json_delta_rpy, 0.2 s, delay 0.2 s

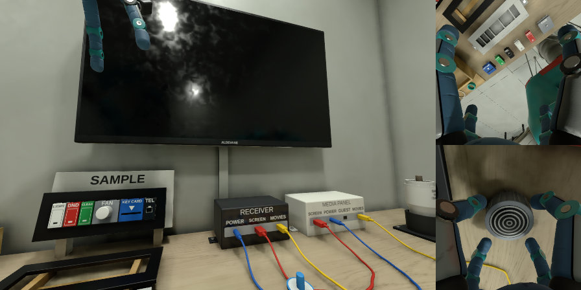R 265 -692 39, -1 0 -100, -73 69 1, 68, tips 0 -41 123, 41 0 123, 0 41 123, -40 0 123. L 346 78 361, 0 0 -100, 0 -100 0, 126, tips 0 73 123, 73 0 123, 0 -73 123, -73 0 123. Base. Camera 161 -28 219, 94 -32 9, -32 -95 0

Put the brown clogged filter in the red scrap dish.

{"right": {"position": {"x": 2.2, "y": -0.8, "z": 47.3}, "rotation": {"roll": 0.0, "pitch": 0.0, "yaw": -2.0}, "grip": 0.25, "thumb": {"thumb_x": 0.0, "thumb_y": 8.5, "thumb_z": 0.1}, "index": {"index_x": -8.7, "index_y": 0.0, "index_z": 0.1}, "middle": {"middle_x": 0.0, "middle_y": -8.4, "middle_z": 0.1}, "ring": {"ring_x": 8.4, "ring_y": 0.0, "ring_z": 0.1}}}
